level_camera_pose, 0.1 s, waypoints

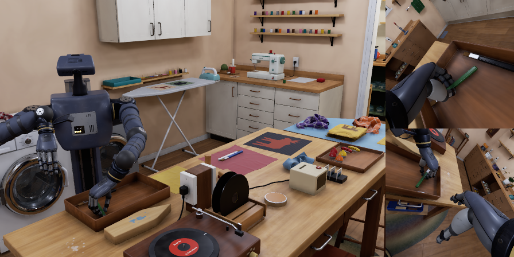R -574 582 1367, 0 100 0, 35 0 -94, 96, tips 15 -12 123, 21 106 124, 4 106 125, -13 107 122, -28 104 102. L -365 713 1245, 0 100 0, 94 0 35, 10, tips 15 -34 125, 21 -60 125, 4 -58 125, -13 -56 122, -27 -56 109. Base. Camera 734, -1 30 95, 100 2 0
R357646592500600500535500406096t500500500i500500500m500500500r500500500l500500500 L409678561500600500594500535010t500500500i500500500m500500500r500500500l500500500 B500500500

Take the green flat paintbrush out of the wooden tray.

L409674562500600500593500535000t501489497i500504499m500502499r500501500
